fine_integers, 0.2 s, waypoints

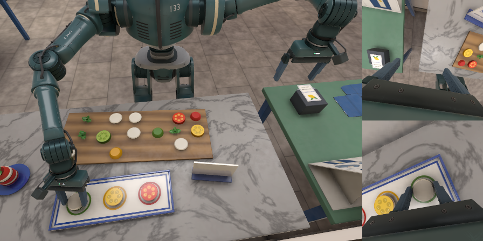R 696 -293 902, 42 -5 -91, -11 -99 0, 55. L 400 448 1149, 0 0 -100, 0 -100 0, 110. Base. Camera 870 27 1585, -57 6 -82, 6 100 3
69644,-29284,90183,30389,-1620,6761,5496,39966,44799,114890,-31415,-5,-3,11000,0,0,0

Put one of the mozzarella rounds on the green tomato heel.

69635,-29285,90077,30379,-1629,6777,6996,39956,44800,114891,-31418,-4,1,11000,-1,-18,0
